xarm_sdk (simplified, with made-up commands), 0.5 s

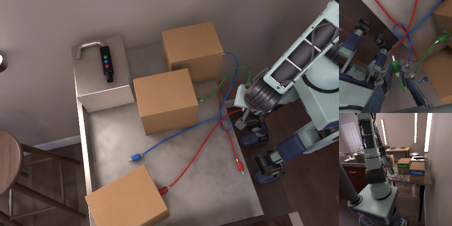R 316 25 986, -17 -37 -91, 88 -48 3, 19. Base. Camera 638 401 1853, -7 -42 -90, -97 25 -4
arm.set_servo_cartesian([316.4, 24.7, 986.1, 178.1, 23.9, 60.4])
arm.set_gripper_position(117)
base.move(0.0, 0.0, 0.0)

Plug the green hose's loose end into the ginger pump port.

arm.set_servo_cartesian([376.2, -44.5, 1055.3, 178.6, 12.9, 29.9])
arm.set_gripper_position(0)
